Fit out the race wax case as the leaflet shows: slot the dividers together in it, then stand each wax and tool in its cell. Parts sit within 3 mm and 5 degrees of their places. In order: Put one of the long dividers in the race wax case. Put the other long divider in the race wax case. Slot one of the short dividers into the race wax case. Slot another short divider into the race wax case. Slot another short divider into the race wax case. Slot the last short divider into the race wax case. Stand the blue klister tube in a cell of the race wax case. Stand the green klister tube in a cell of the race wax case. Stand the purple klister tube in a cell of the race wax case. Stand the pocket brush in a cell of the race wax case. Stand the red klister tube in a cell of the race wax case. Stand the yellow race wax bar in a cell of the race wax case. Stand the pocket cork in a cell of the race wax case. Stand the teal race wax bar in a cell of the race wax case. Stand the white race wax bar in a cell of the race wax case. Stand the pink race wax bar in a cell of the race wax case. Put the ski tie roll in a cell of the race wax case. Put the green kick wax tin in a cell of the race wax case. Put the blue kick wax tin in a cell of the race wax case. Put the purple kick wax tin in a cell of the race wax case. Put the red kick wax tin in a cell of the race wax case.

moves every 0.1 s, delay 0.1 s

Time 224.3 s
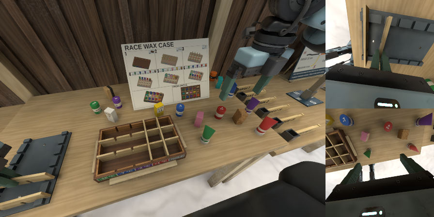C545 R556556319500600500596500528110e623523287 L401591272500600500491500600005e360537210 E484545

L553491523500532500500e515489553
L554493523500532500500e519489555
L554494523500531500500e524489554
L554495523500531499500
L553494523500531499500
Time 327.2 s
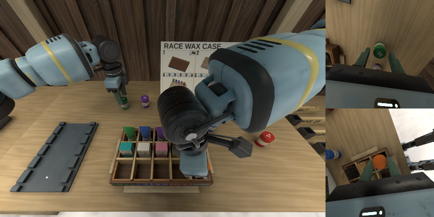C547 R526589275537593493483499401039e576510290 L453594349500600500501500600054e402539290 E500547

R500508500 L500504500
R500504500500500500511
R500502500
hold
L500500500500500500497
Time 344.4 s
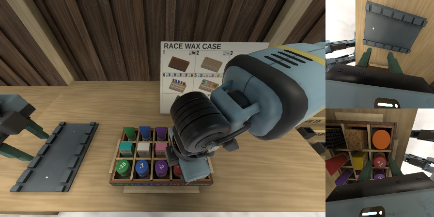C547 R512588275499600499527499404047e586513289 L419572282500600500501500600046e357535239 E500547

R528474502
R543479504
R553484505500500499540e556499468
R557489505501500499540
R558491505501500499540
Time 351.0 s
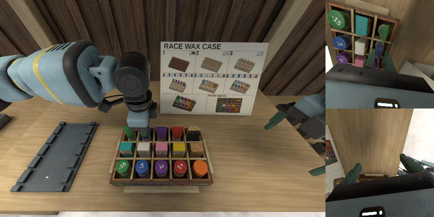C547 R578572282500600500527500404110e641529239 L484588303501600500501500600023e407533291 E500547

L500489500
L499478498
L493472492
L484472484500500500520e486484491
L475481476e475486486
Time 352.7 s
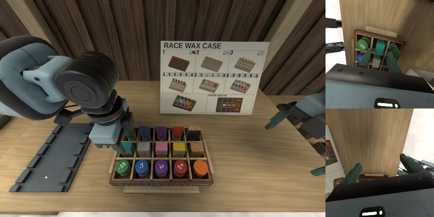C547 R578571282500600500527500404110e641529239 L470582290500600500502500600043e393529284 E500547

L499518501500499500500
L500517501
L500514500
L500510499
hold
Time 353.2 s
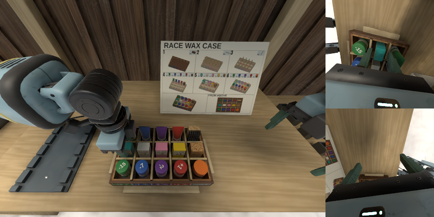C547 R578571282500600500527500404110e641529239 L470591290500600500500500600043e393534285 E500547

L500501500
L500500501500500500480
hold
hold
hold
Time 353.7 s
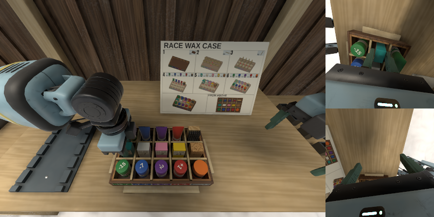C547 R578571282500600500527500404110e641529239 L470592290500600500500500600026e392535285 E500547

L500500500500500500496
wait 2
L500496500
L500493499
L501494498
L501498498
L500502499e498497499
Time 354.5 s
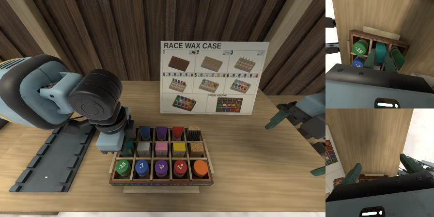C547 R578571282500600500527500404110e641529239 L470590289500600500500500600025e393534285 E500547

Re500501501 L500505499
L500506500
L500506500500500500511
L500502500
hold
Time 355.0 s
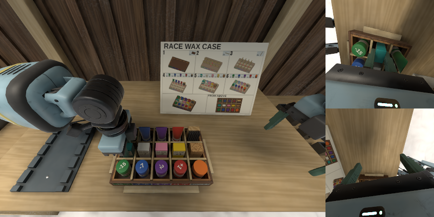C547 R578572282500600500527500404110e641530239 L470593289500600500500500600026e393535285 E500547

hold
hold
hold
L500489500
L498478500
L487473499
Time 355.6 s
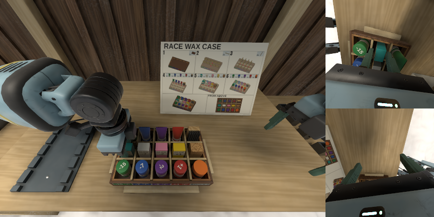C547 R578572282500600500527500404110e641530239 L470590289500600500500500600036e393535285 E500547

L474473496
L460478494e463491471
L450484492499501499540e457497461
L446488492499501500540e453501454
L446491492499500500540
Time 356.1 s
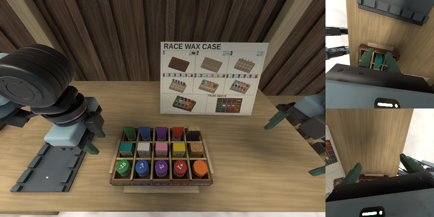C547 R578572282500600500527500404110e641530239 L450578287501600500501500600046e377530272 E500547

L448491492500500500540
L451492493500500500540
L459494494500500501528
L467495495
L476496497
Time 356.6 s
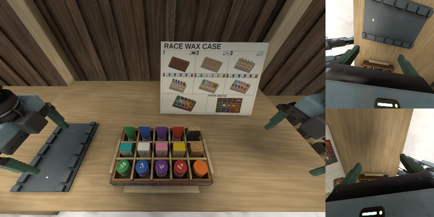C547 R578572282500600500527500404110e641530239 L425574283501600500501500600110e359534246 E500547

L484497498
L492499499
hold
hold
hold
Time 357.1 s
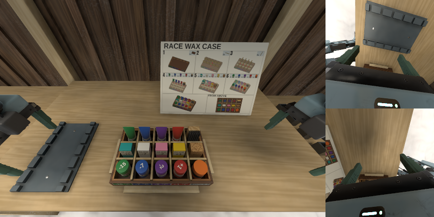C547 R578572282500600500527500404110e641530239 L419573282500600500501500600110e356535239 E500547

hold
hold
hold
hold
hold
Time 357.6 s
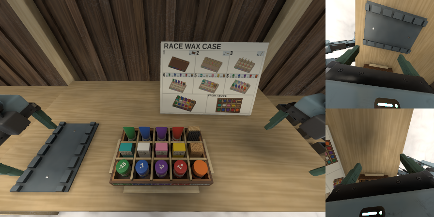C547 R578572282500600500527500404110e641530239 L419573282500600500501500600110e356535239 E500547

hold
hold
hold
hold
hold
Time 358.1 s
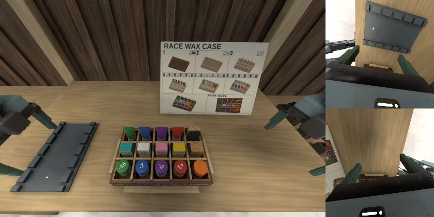C547 R578572282500600500527500404110e641530239 L419573282500600500501500600110e356535239 E500547

done
